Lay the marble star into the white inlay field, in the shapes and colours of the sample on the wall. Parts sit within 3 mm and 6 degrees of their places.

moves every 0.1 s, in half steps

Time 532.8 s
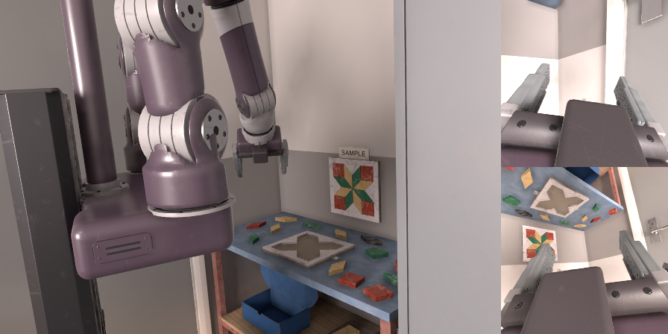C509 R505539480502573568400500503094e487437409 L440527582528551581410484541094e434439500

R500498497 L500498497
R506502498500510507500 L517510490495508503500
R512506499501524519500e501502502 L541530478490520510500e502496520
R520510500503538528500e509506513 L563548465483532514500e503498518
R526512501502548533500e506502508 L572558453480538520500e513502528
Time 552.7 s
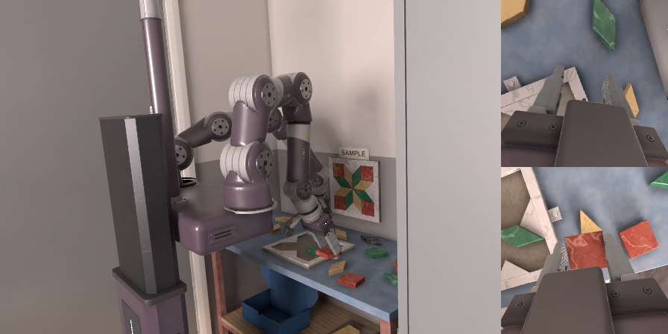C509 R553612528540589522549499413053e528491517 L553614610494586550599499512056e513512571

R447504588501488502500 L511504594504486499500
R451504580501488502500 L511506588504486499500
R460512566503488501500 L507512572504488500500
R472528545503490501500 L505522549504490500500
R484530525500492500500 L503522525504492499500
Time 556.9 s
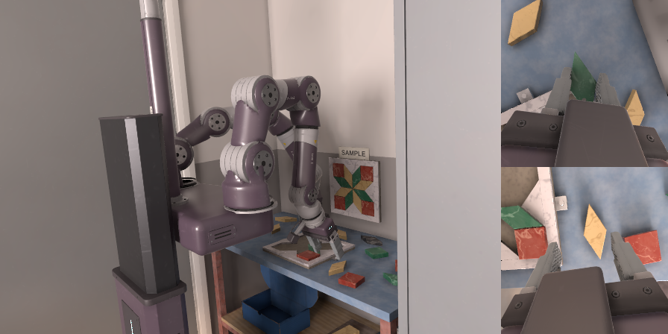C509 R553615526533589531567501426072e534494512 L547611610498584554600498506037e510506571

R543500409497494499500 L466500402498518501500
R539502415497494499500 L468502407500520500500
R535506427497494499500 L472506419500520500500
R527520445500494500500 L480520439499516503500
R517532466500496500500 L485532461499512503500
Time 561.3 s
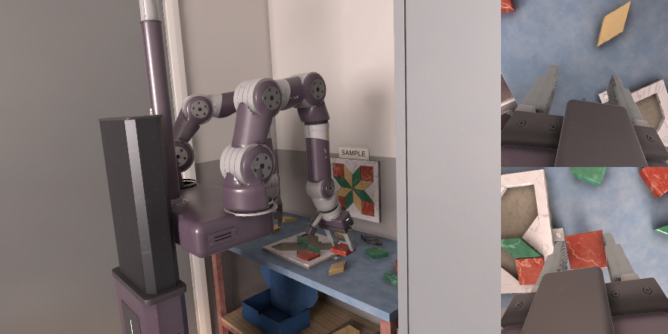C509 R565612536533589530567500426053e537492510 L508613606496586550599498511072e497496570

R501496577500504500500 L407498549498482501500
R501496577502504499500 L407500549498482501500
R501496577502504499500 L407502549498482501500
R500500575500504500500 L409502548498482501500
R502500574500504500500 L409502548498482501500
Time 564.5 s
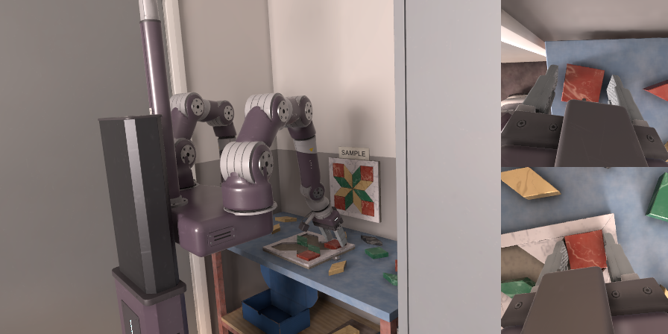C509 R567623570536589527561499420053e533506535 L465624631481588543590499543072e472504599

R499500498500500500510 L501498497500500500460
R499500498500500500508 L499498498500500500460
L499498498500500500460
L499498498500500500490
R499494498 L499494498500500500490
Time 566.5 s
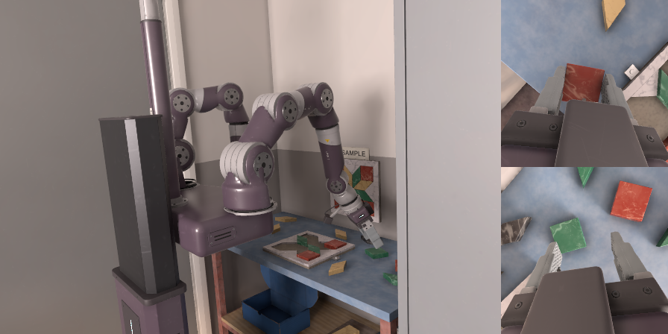C509 R592614541548588502505499400072e546498523 L500610599517588544594500465053e482491570

R540500447500528496500 L561502439499540498500
R540502447499528496500 L561504439499538498500
R541502449499530498500 L560504442499538498500
R536502453499530498500 L556504445497540499500
R531506457499528498500 L550508450498540501500
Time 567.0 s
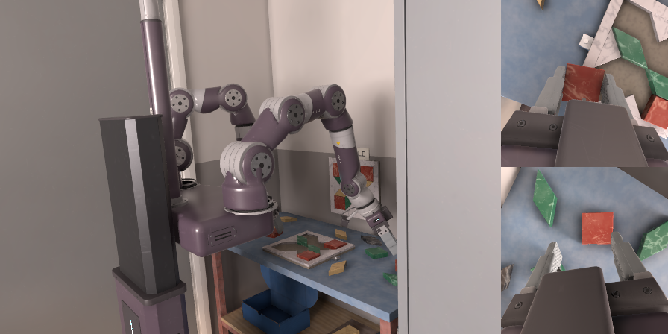C509 R603615528548587489479499402072e553500519 L516611584531588536576499435053e486492561

R522520466499524498500 L535528462500534500500
R513532478499520498500 L523544475499528498500
R507524489499512498500 L510534488499518498500
hold
hold
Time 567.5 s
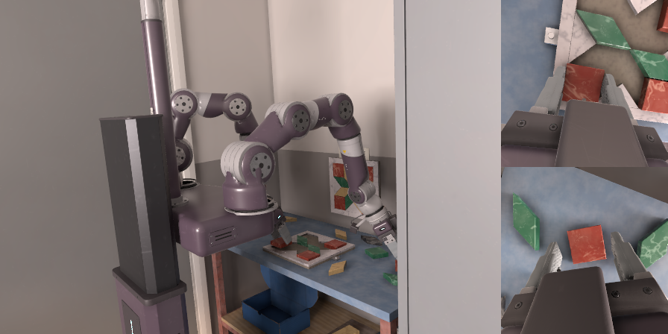C509 R607620523547586482465499406072e557506518 L522618578538588529561499421053e489499559

hold
hold
hold
R498498501
R496498501
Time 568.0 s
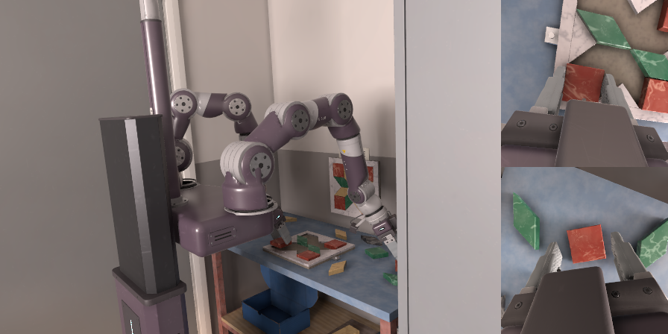C509 R607620523547586482465499406072e557506519 L522618578538588529561499421053e489499560

R496498501 L497498499
hold
hold
hold
R503506497 L499502498
R506512493 L501506497499498503500
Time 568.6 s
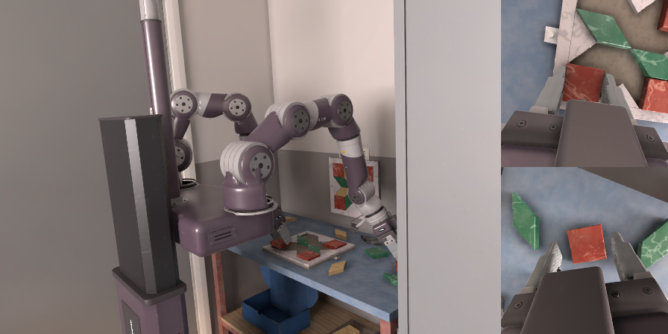C509 R607621523547586482465499406072e557507519 L522618578538588529561499421053e489500559

R508516493 L501508497
R507514495500498500500 L499508498500500500500
R505512496 L496510500
R506506498 L494510500
R501502497
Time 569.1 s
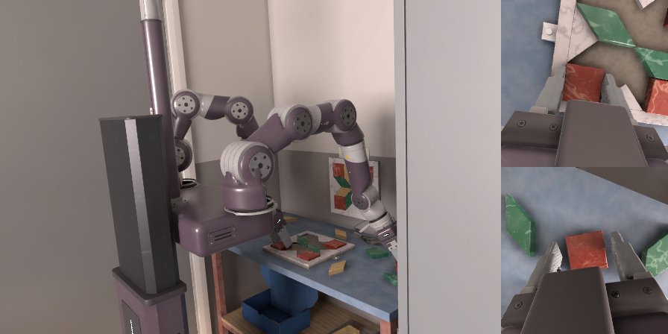C509 R609625521547586482466499406072e559510518 L522622578537588529562500421053e491502559

hold
R497498499
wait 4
L496498500
hold
hold
R497498499500500500460 L497498499500500500510
R497498499500500500460 L497498499500500500508
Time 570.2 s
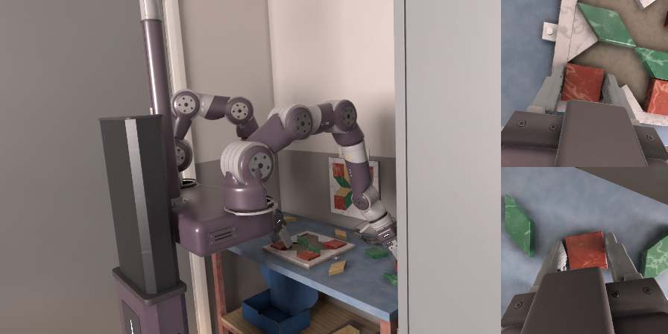C509 R609625521547586482466499406053e559511518 L522622578537588529562499421063e490502559

R497498499500500500460
R498498501500500500490
R498494501500500500490 L498496501
R498474501500500500490 L498476501
R494454502 L499458503500502500495
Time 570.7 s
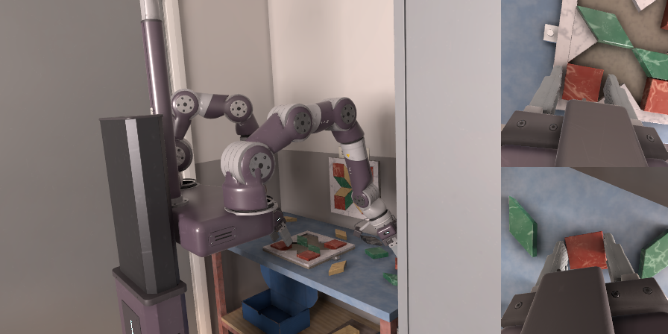C509 R609623521547586482466499406053e558509518 L522620578537588529562499421061e490501559

R480448520500490500500 L499464522500508500500
R464454541500478500500 L501480544500514500500
R449462564499472498500 L506490568500516500500
R437472577500472500500 L507492583500516500500
R430482581500472500500 L507492589500516500500
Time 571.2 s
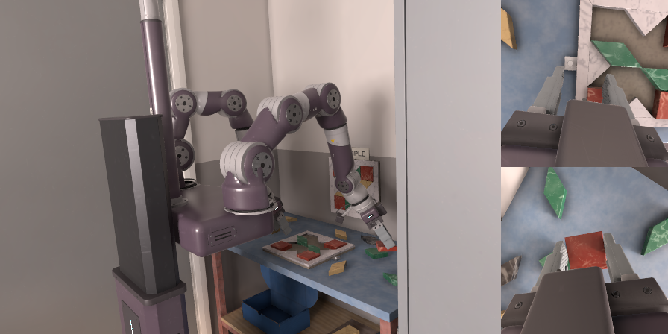C509 R598612536550586492486499401053e550499522 L523614593541588523551499414056e484496570

R430488581500472500500 L507492589500516500500
R430492581500472500500 L507494589502518499500
R430496583501470502500 L510494590502518499500
R430498583501470502500 L510496590501516497500
R430498583501472502500 L509496588502516499500
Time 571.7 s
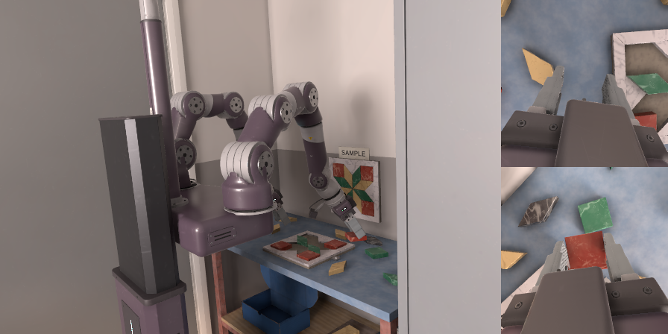C509 R582611555551586504509499400053e537496532 L526613615544588518538499408056e481498589

R430498581500472500500 L509498588502518499500
R430500581502470499500 L510498590502518499500
R430500581502470499500 L509500588502518499500
R430500581501472502500 L511498588502518499500
R431502579501472502500 L511500588501518497500
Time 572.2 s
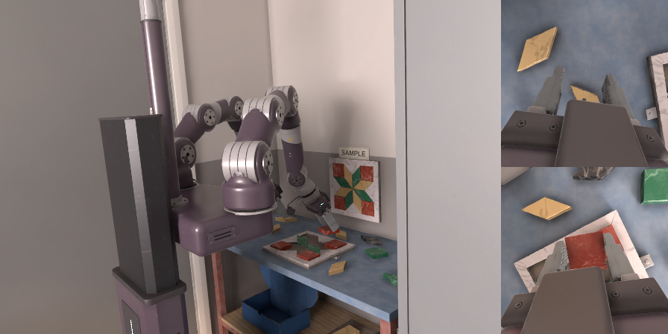C509 R562611579547586517536499407053e524498541 L528614641546588510521500402056e482501608

R431504579500472500500 L511502588501516497500
R435506573502470499500 L509502582502516499500
R443508566503472501500 L508504574502516499500
R458518548501474502500 L506514551502516499500
R472530529500480500500 L505522530502514499500
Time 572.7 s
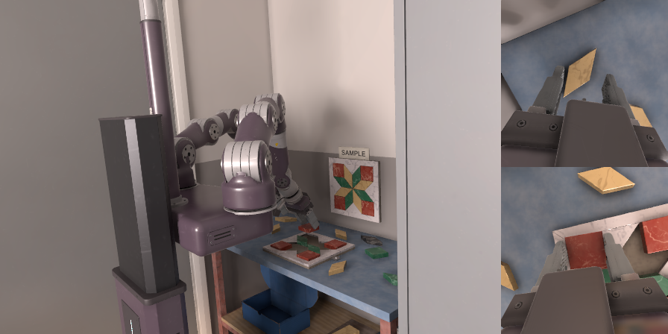C509 R548615596542586528558498418053e515502548 L530617660548588503507500400056e479512619

R488524513502488499500 L503516514
hold
hold
hold
R499498496
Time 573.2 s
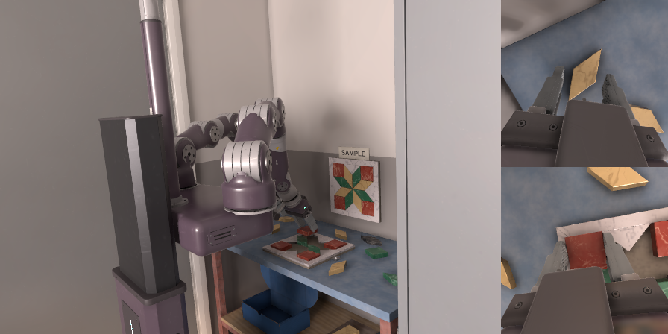C509 R547617597541586530561499420053e515506549 L530619661548588503505500400056e479516620

hold
L501496497
R500498496 L502496495
hold
hold
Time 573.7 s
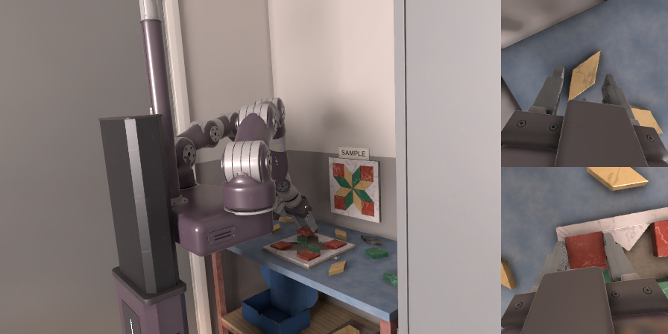C509 R547618597541586530561499420053e515506549 L530618661548588503505500400056e479516620

hold
R500502496 L503502497
R500506494501500502500 L507508495
R500510496 L508512497
R499512496 L508512497
R499512496 L506508498
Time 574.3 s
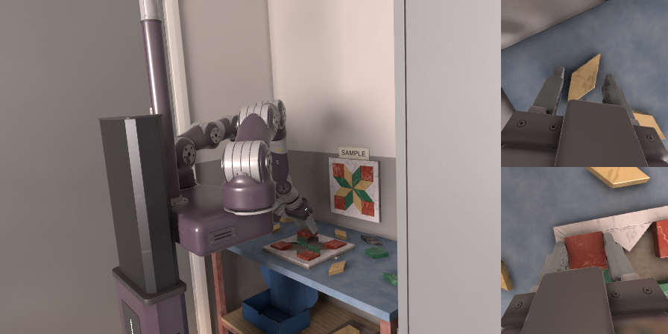C509 R547620597540586530560500420053e515508549 L532621661548588503505500400056e480519620

R499512498 L505508496
R499510498 L503506497502502499500
R499510498 L503504497
hold
R499500498
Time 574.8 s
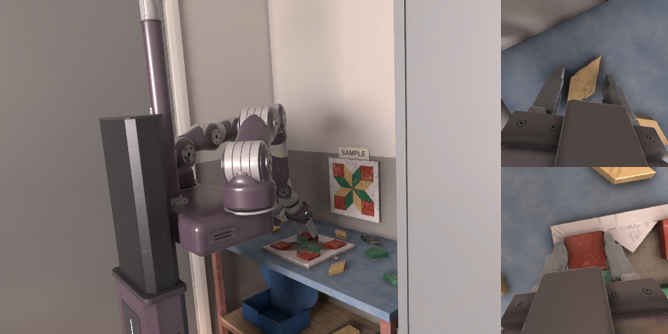C509 R547623597540586530560500420053e515510550 L533623661548588503504501400056e481521620

hold
R499498498500500500500
hold
hold
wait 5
R499500498500500500510 L499498496500500500460
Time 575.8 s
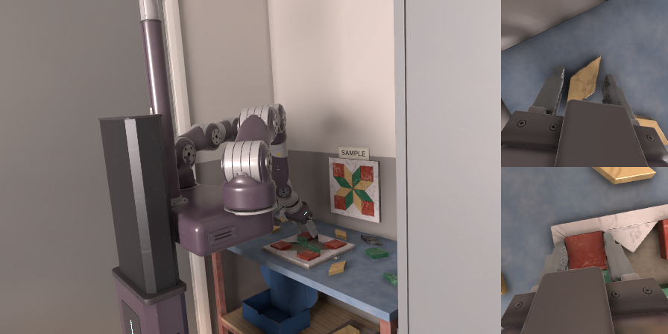C509 R547623597540586530561499420053e515510550 L533623661548588503504501400056e481521620

R499500498500500500508 L499498496500500500460
L499498498500500500460
L499498498500500500490
R500484496 L499484498500500500490
R500462496 L499462496500500500490
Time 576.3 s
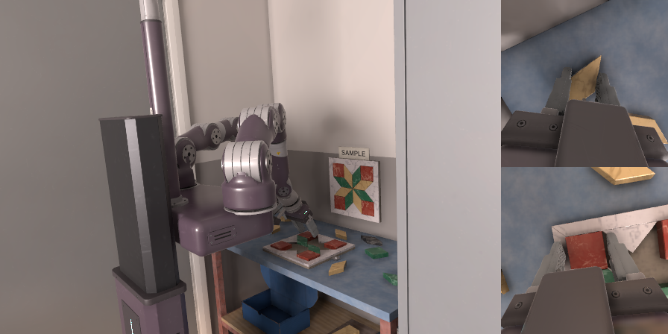C509 R547622597540586530561499420061e515510550 L533622661548588502504500400037e480520620

R510452488500502500495 L503448484
R530462472500508500500 L508450459500502500500
R556478456500512500500 L515458431500504500500
R577486444502512499500 L522466409500506500500
R587490436501512497500 L524476397500506500500
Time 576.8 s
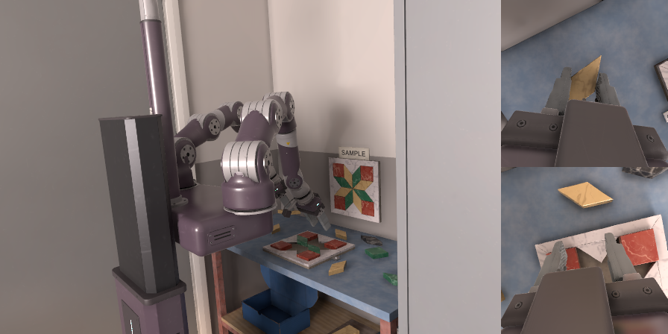C509 R560614588543586528554500416056e522502544 L537611646549587502502501400037e483506613

R588492433499512498500 L524484393498506501500
R587494434499514498500 L523490394498506501500
R585494435501514497500 L523494395500506500500
R587494434501512497500 L523496394500506500500
R587494434499512498500 L523498394500506500500
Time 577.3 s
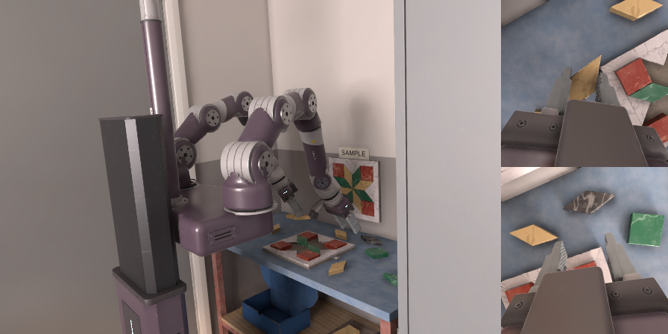C509 R583613571546586523545500411056e536501535 L543609619548588500497501400037e490497599

R587498434499514498500 L524498393498506501500
R587500436502514499500 L523498395498506501500
R587500436501512497500 L521500396499506498500
R585500435499512498500 L521502396499506498500
R585500437499514498500 L523502395500506500500
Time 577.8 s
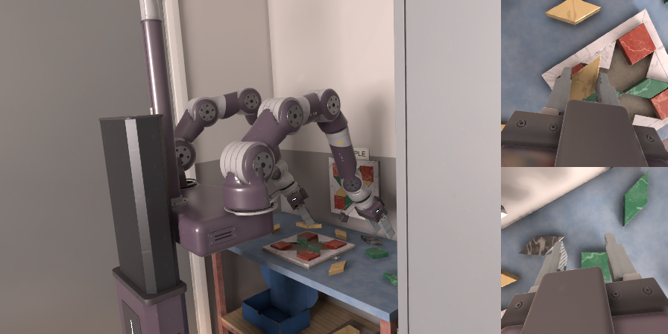C509 R604613556549585518535500406056e550503524 L549609594548587497493501400037e496496583

R585502437499514498500 L524502397498506501500
R582504440501512497500 L522504403
R575504443501512497500 L520506410499506498500
R560514454499512498500 L515514426
R540530468499510498500 L509526450499504498500
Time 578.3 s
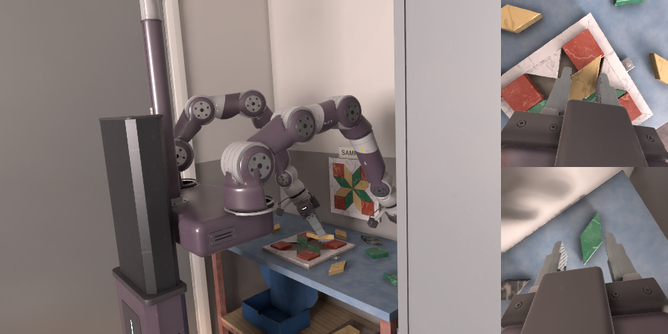C509 R626616540551585512523500403056e561508515 L556612569548588495488501401037e500498567

R520532484499508498500 L503528473
R507516495 L498516490
R498502501 L497502497500502500500
hold
hold
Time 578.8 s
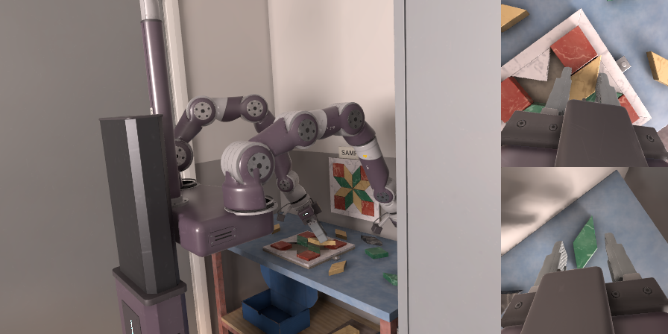C509 R628620539552585511521499402056e563513515 L556616566548587494487501401037e502501564

hold
hold
hold
R496498501 L497498503
R494496502
hold
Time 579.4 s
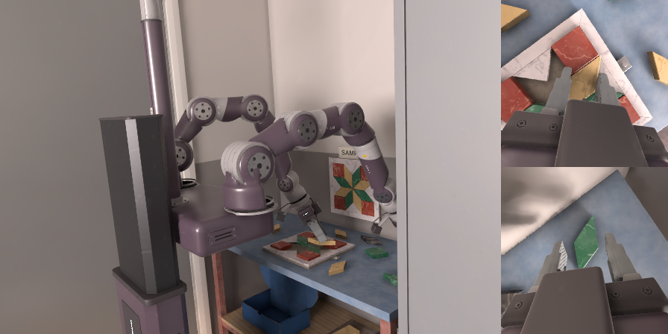C509 R627620540552585511521499402056e563513515 L556616567548588494487501401037e502502565

L498498501
hold
R497500499
R500504500 L497502499
R504510500 L499506498499502498500
R505512502 L499510498
R507510502 L498514501
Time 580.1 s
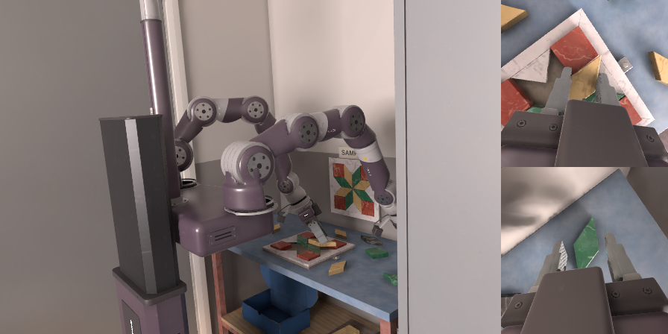C509 R629622540552585511521499402056e564515515 L557617567549587493486500401037e502503565

R504508500 L496514501
R504506500 L496514501
R503508501 L500516500
R503504501 L499510498500498500500
L499504498
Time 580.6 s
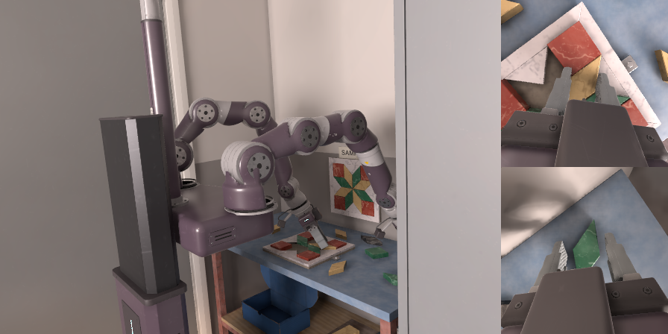C509 R630624540552585511521499402056e565518515 L557621567548587493486500401037e503507565

R497498499
L497500499500500500500
hold
R498496501500500500460 L497500499500500500510
R498496501500500500460 L497500499500500500508
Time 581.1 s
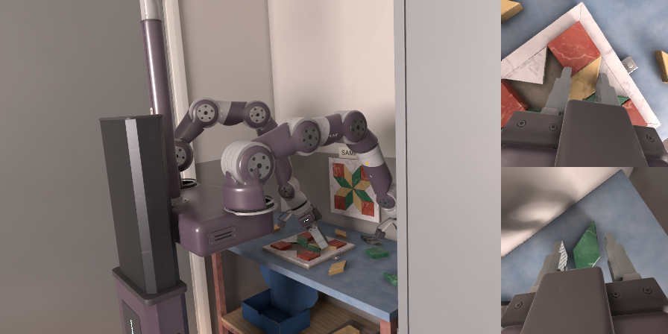C509 R630624540552585511521499402045e565518515 L557621567548587494487500401045e503507565

R496498500500498500460
R495498498500500500490
R495494498500500500490 L498494501
R496476500500500500490 L498474501
R494454500 L499456503500502500511
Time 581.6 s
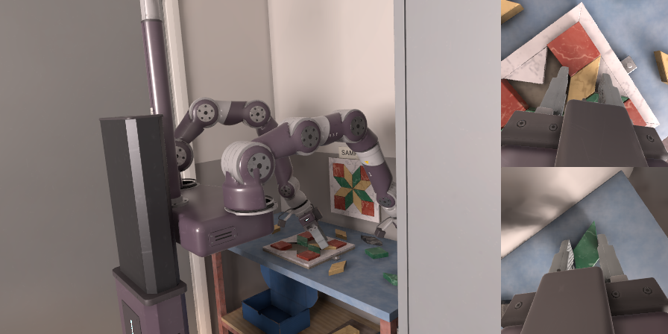C509 R630623540552585511521499402037e565516515 L557619567548587494487500401045e503505565

R474448510500494500500 L508466516499516498500
R451452522500488500500 L521484533499530496500
R428464535500486500500 L532496552499538496500
R411472541500486500500 L539496566499540496500
R405480543500486500500 L541496570499540496500
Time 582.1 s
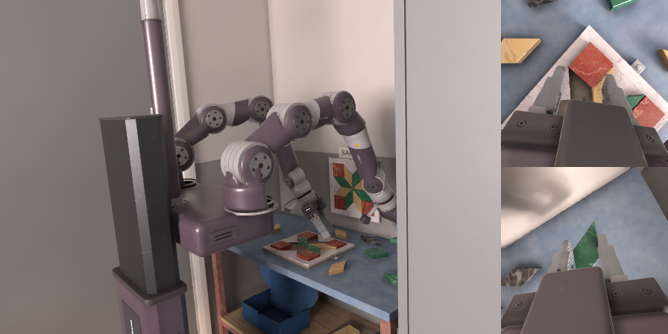C509 R620613546551585515529500404037e556504518 L563615575547586483466500406056e507504577

R403488544500486500500 L541494570499540496500
R403494544500486500500 L541494570498540494500
R403498544500486500500 L539498571499540496500
R406498545501486502500 L536502568500540496500
R406500545501486502500 L532506558500538496500
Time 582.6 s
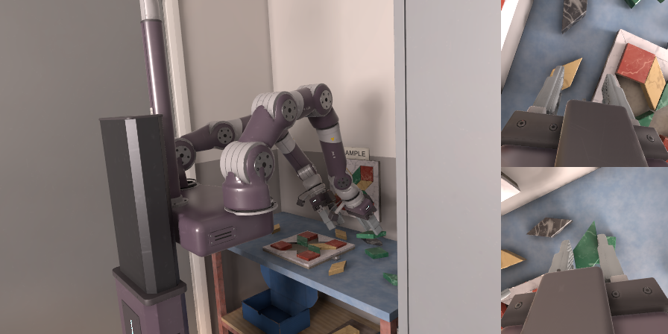C509 R593610559549584522541499409037e543498525 L574615595539585464432500427056e508519591

R403502544500486500500 L522514543499534496500
R405502543500486500500 L512520526499528496500
R406502545501486502500 L504516511
R408504545501484502500 L501504502501504497500
R413506541500484500500
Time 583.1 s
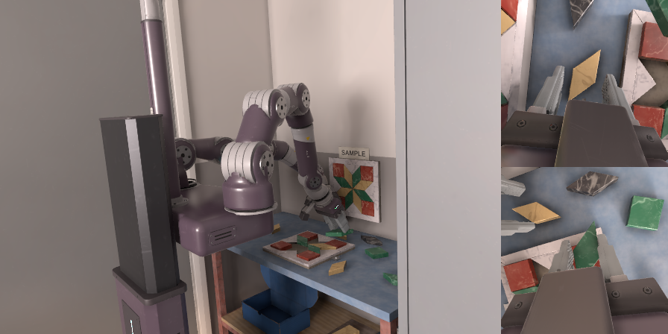C509 R572611569546585527551499414037e529497533 L577618602532584456419500442056e507538595

R421508535500486500500
R442520528501488502500 L499498496500500500500
R462532518501490502500
R482524509
R494508500502496499500
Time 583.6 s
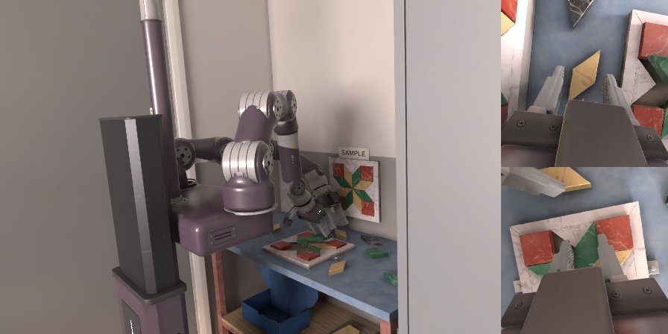C509 R556616577543585531560499420037e522501539 L577618602532584456418501442056e507538595

hold
R499498496500500500500
hold
R499498498
hold
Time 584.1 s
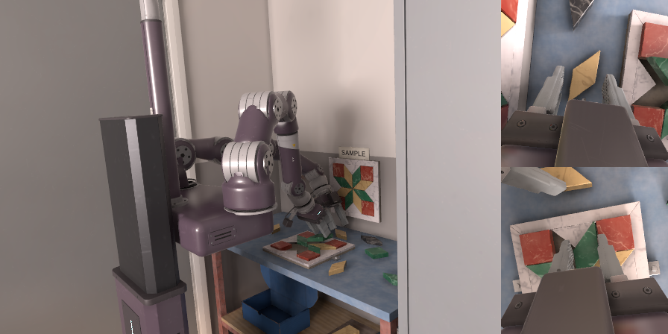C509 R556617577543585532561499421037e522501539 L578618602532584456419501442056e507538595

hold
hold
R501498497 L499496496
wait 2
L497498497
hold
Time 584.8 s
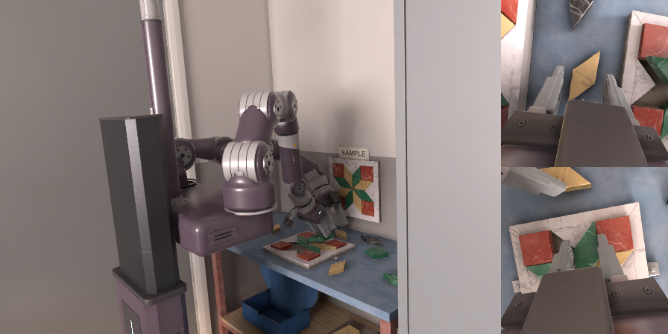C509 R557617577543585532561499421037e523501538 L578618602532584456419501442056e507538595

R499498498 L498502494
R501502497 L500510489500502500500
R502508499 L503516486
R501512497 L504514488
R499512498 L502512489
